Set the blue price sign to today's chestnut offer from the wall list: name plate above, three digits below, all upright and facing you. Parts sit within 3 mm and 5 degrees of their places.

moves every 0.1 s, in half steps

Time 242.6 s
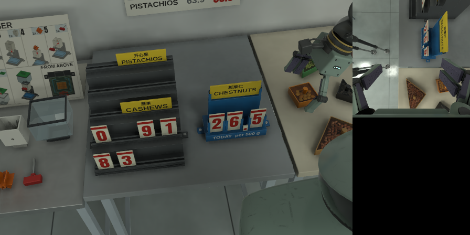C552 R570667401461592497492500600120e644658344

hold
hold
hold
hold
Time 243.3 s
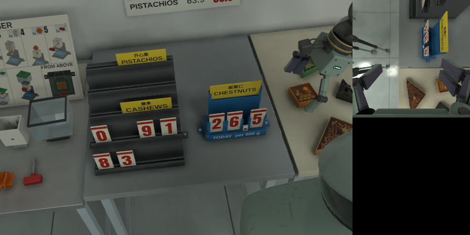C552 R570667401461592497492500600120e644658344

done
